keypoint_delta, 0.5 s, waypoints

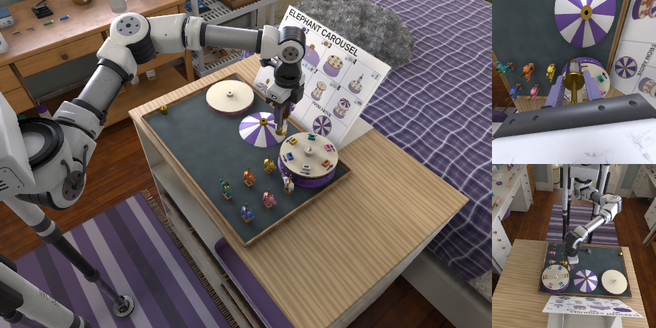R 103 691 715, -1 100 0, 62 1 78, 35. Base. Camera 858, 0 79 62, 100 0 0

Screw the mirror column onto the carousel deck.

R579493454526501523475500474 B500500500
